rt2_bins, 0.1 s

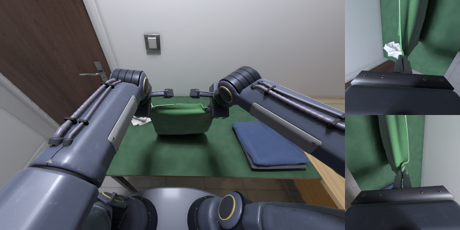R 406 -153 1098, 52 -1 -85, 85 -2 52, 4. L 411 96 1098, 52 -1 -85, -85 1 -52, 3. Base. Head 0 49. Camera 49 -1 1462, 66 0 -75, 0 -100 0

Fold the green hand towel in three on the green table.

0 121 128 121 128 132 128 251 122 128 121 128 132 128 253 128 128 128 128 128
